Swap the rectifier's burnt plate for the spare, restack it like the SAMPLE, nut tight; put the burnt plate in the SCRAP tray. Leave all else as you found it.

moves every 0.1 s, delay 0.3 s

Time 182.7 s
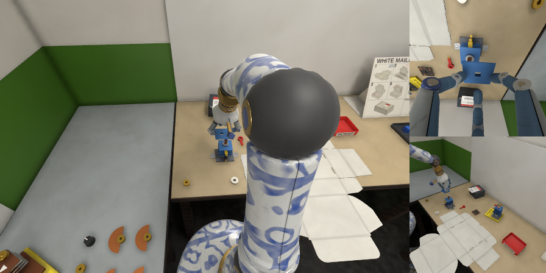C548 R520632383496596528408485536041t500469647i525520646m481511644e523537291 E485547

R501501500
R500500500
hold
R500502500
R500506501500501500500
R500510501
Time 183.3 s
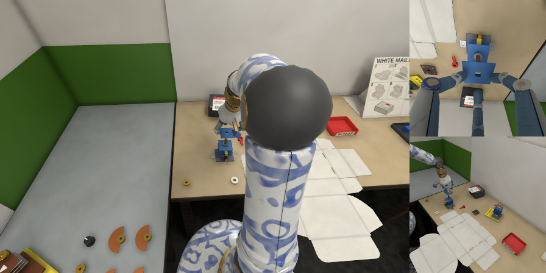C548 R522634384496596529408486535041t500469647i525520646m481511644e523538293 E485547

R500512500
R500513500
R500514500
R500515500
R500515500
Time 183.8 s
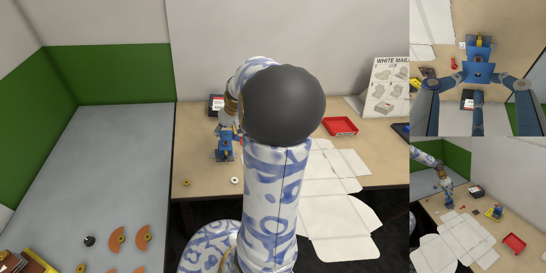C548 R522639385496596529408486536041t500469647i525520646m481511644e522538296 E485547

R500514501500502500500
R500512501500505500500
R500508500500506500500t500506498i494493498m498500501
R501504500t500500499i500496499m492504502
Rt500493500i507500500m486508503
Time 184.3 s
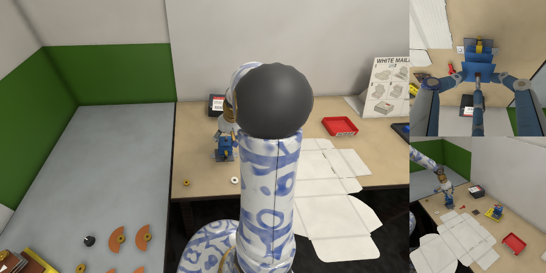C548 R522647385497596529409486539041t500468647i526519646m481511644e521540300 E485547

Rt500491500i509502500m485508502
Rt500490501i509502501m490506501
hold
Rt500499500
Ri501500500
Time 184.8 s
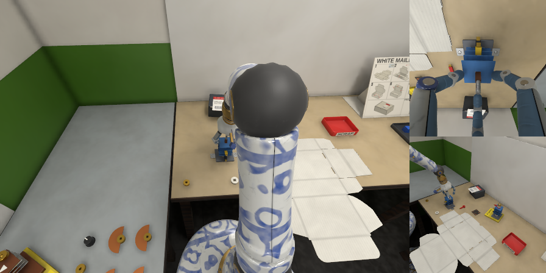C548 R523648385498596529410486542063t500460646i533520646m466519646e520540300 E485547

Ri499500500
Ri499500500
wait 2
R500494500t500505500i495497500m505497500
R500486500t500511500i490494500m509494500
R500474500t500512500i489494500m510494500
R501465501t500502500i496498499m503498500
R505461505499500500500t500506498i492495497m508496498
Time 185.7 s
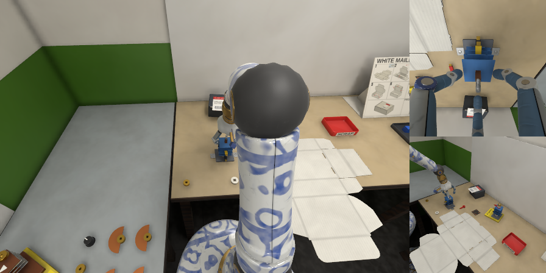C548 R523645385498596529410486542056t500464647i531518647m469518646e521540299 E485547

R512467512497500500500t500501500i499499500m501500500
R522489523494500500500t500504499i496497499m504498499
R529513531492500500500t500500501i501500501m500500501e494520546
R531530533491500499500t500501500i499499500m502499500
R528538529492499499500t500504499i495497498m506497498
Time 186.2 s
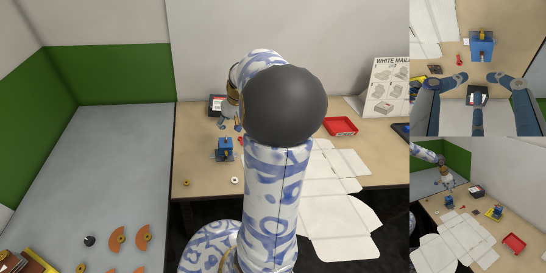C548 R528630390498597525410487542039t500471646i523513646m476514646e522539299 E485547

R524544524492500499500t500501500i499500500m501500500
R519547520492500500500i502501501m498501501
R514548515492500499500t500498501
R509546510493500499500
R504536505496500499500
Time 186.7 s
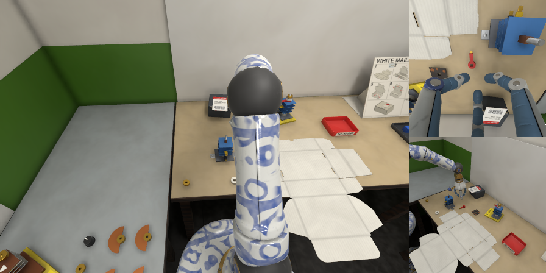C548 R541650403499600508410496543035t500474646i521512646m479513646e523556325 E485547

R502524501498500500500i501501500
R500511499
R500504500
hold
hold
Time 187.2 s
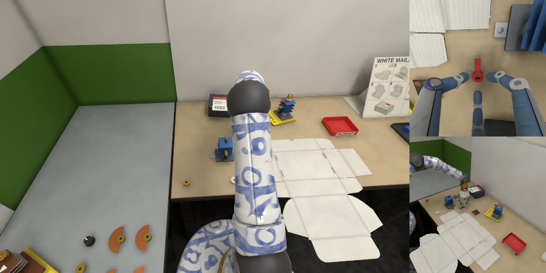C548 R544667406500600500410500543039t500472646i524514646m477513646e525567335 E485547

R500504500
R500510500
R500513500
R500511500
R500506500
hold
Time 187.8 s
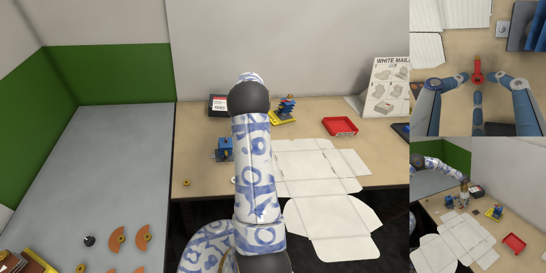C548 R544670406500600500410500543039t500472646i524514646m477513646e525569336 E485547

Rm499500500
R500502500t500504500i496498500m504498500
hold
Rt500505500
Rt500505500i496498500m504498500
Rt500505500i496498500m504498500
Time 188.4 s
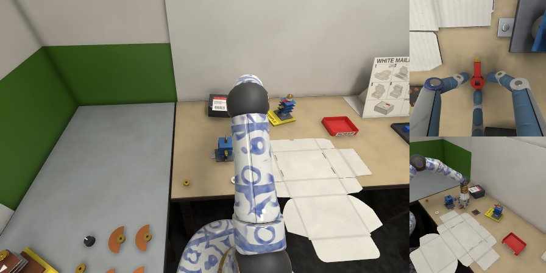C548 R544671406500600500410500543036t500474646i523513646m478513646e525569337 E485547

Rt500505500i496498500m504497500
Rt500505500i496497500m504497500
Rt500506500i496497500m504497500
Rt500502499i499499499m501499499
Rt500505497i495497497m505497497
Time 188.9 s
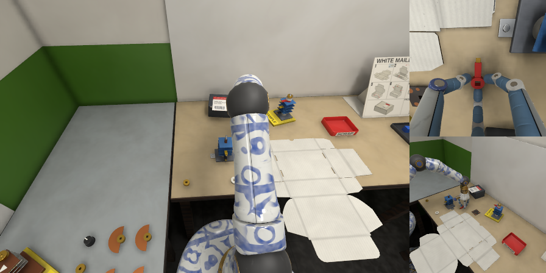C548 R544671406500600500410500543025t500478647i517510647m484510647e525569337 E485547

Rt500507497i493496496m507496496
hold
R499499500t500506498
R499493500
R499482500
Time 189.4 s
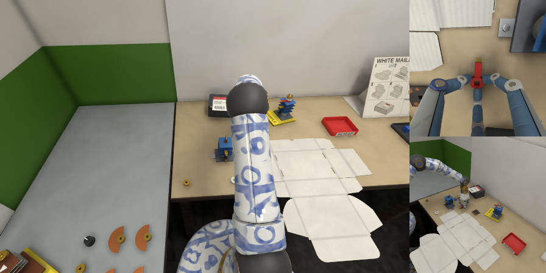C548 R544671406500600500410500543022t500479646i516509646m485509646e525569337 E485547

R499469498
R495461494500501500500
R491456489e491478480
R486456483499502500500
R481458478
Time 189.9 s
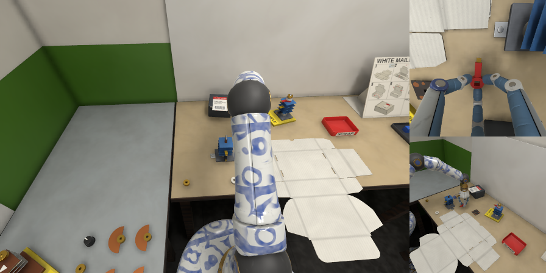C548 R543662405500600501410500543022t500479647i516509646m485509646e524563332 E485547

R478462474499502500500
R475467471
R473474469499501500500
R472482468499501500500
R477492473499501500500
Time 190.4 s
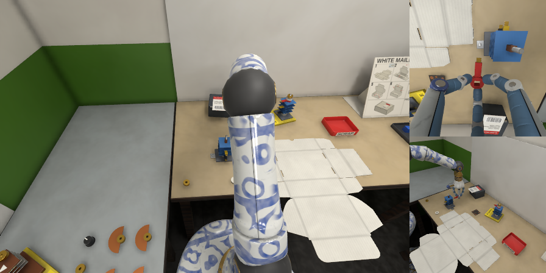C548 R534640395500600501411500546022t500480647i516509646m485509646e519550317 E485547

R486502483499501500500
R494507492
hold
R499501499
hold
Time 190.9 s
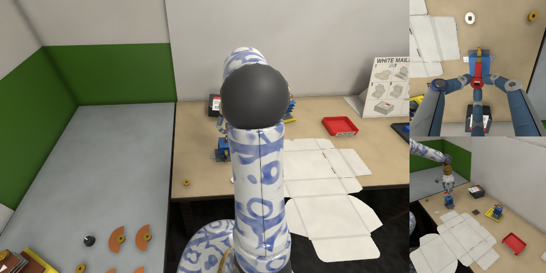C548 R523635382500600500412500548022t500480647i516509646m485509646e518543306 E485547

hold
R499501501500494500500
R498503501500488500500
R498507501500491500500
R499511500
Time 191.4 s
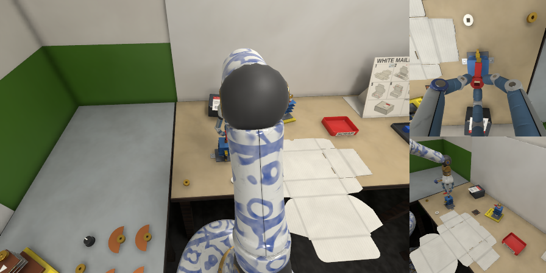C548 R523636382500600500411500545022t500480647i516509646m485509646e518543306 E485547

R500513500
R500514500
R500514500
R500515499
R500513500
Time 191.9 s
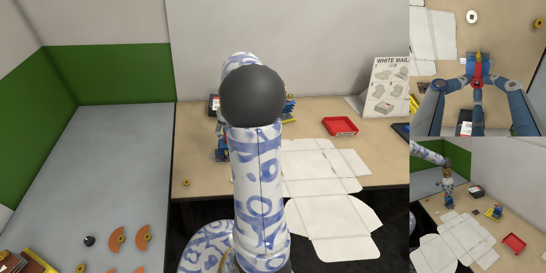C548 R522642382500600500408500538022t500480647i516509646m485509646e517545308 E485547

R500511500t500504498i495498498m505497498
R500506500t500501499i498499499m502499499
Rt500499500i501500500m499500500
Rt500499500i501501500m499501500
Rt500498500i502501500m498501500
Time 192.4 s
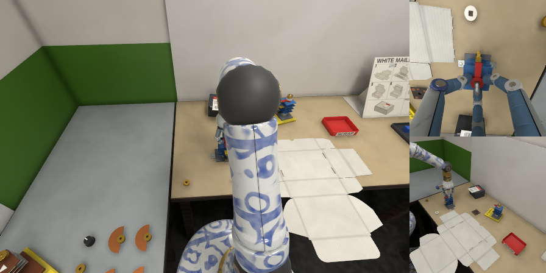C548 R522648382500600500408500538022t500479646i516510646m485509646e517546311 E485547

Rt500498500i502501500m498501500
Rt500495500i505503500m494504500
Ri505503500m494504500
Rm495503500
hold
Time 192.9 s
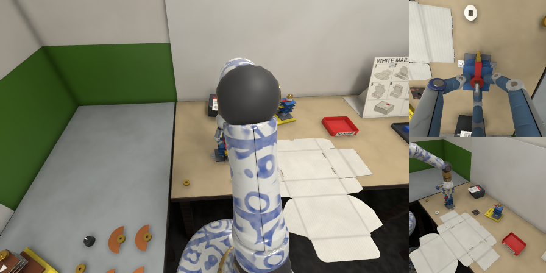C548 R522648382500600500408500538030t500475647i519511646m481511646e517546311 E485547

Ri501501500
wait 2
R500494500t500498500i502501500m498501500
R500486500
R500475500
R501467498
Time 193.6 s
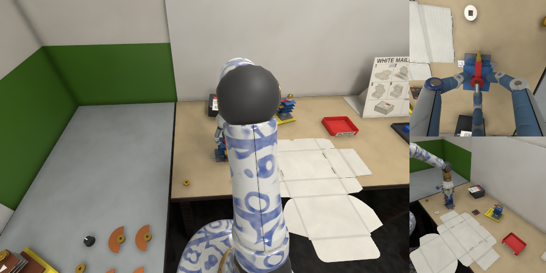C548 R522648382500600500408500538039t500472647i523514646m477514646e517546310 E485547

R503467489
R506474478500501500500
R508492466500502500500
R511512457500503500500
R512526456
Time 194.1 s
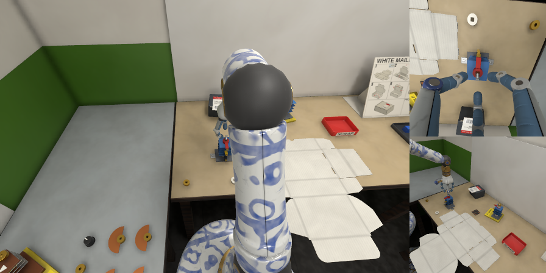C548 R523634379500600500408500538043t500471647i525515646m475515646e520541301 E485547

R511533459499502500500
R509539465499503500500
R507543471499503500500
R505545479500503500500
R503543486500503499500e490507523
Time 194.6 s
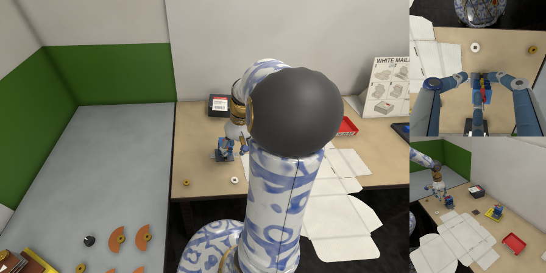C548 R529644358500600501409499542043t500471647i525515646m475515646e525536289 E485547

R502534493e490508523
R501523497e493507517
R501511499
hold
hold
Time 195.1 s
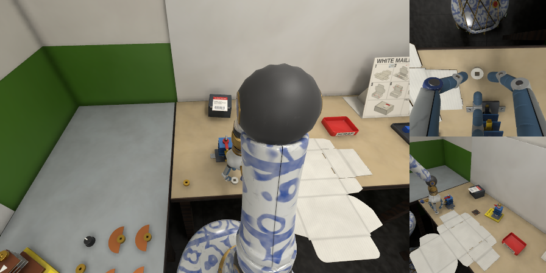C548 R531665349500600500411500546043t500471647i525515646m475515646e521540299 E485547

hold
R500505501
R500510501
R500512500
R500511500
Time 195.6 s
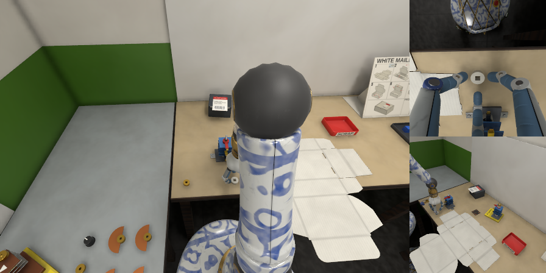C548 R531667349500600500411500546043t500471647i525515646m475515646e521540300 E485547

R500507500
hold
Rt500505500i497498500m503498500
hold
hold
R499502500500500501500t500505500i497498501m503498501
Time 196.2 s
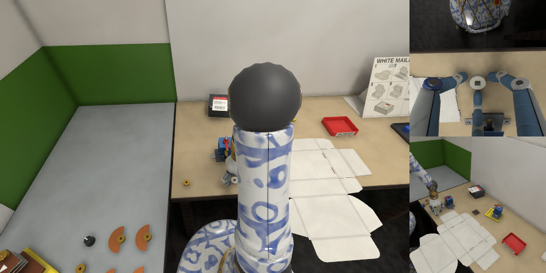C548 R531671349501600500411500546042t500471646i525515646m475515646e520542304 E485547

Rt500505500i497498501m503498501
Rt500506499i496498500m504498500
Rt500506500i495498500m505498500
Rt500505500i495498500m505498500
Rt500502500i498500500m505498500
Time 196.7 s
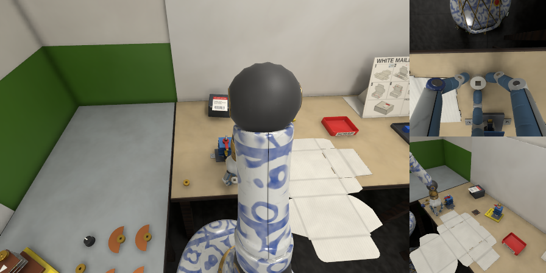C548 R531671349500600500411500546033t500476647i522512647m478511647e520542303 E485547

Rt500502499i497499499m502499499
Rt500505498i493496497m506497497
Rt500506497i491496496m507496496
R500499500m507496497
R499493501i493496497
R499481502
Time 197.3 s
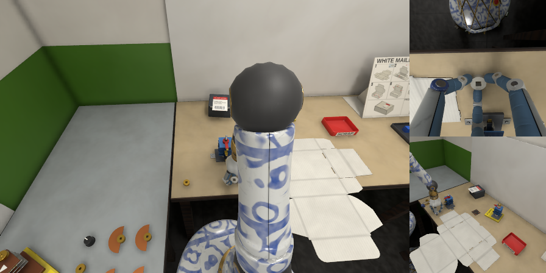C548 R531671349500600500411500546026t500480646i519511646m482510646e521542303 E485547

R499469503
R499461508
R497456515
R495456522
R493459529
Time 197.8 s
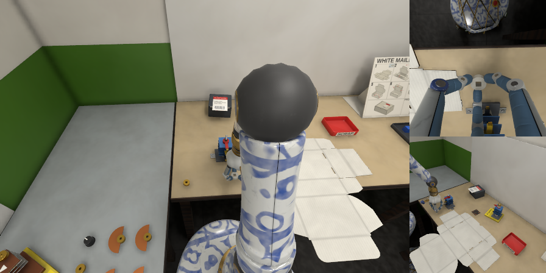C548 R530660351500600501411499546026t500480646i519511646m482510646e522538295 E485547

R492463535499501500500
R491468540
R490475542
R490483542
R492493535
